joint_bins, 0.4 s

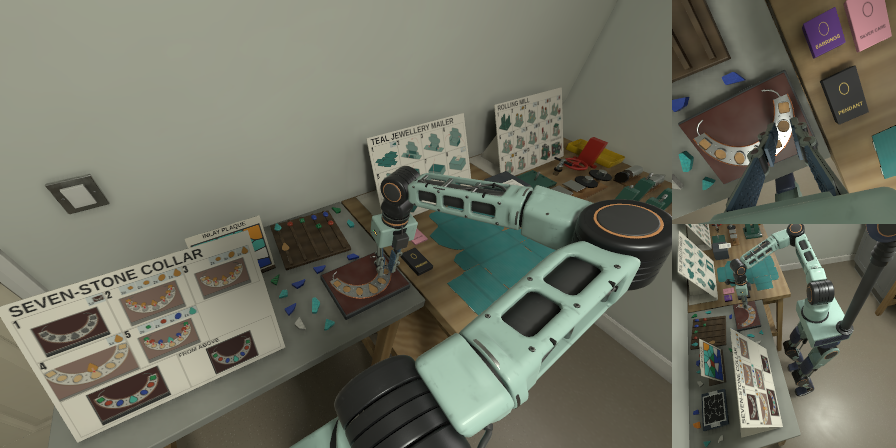R joints 93 75 80 115 -81 74 30, 378 -276 910, 1 -1 -100, -18 -98 1, 24. Torso joints 415. Base. Head -29 43. Camera -7 95 1556, 64 -35 -68, -48 -88 0

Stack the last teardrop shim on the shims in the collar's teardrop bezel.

124 123 132 126 135 131 130 44 128 128 128 128 128 128
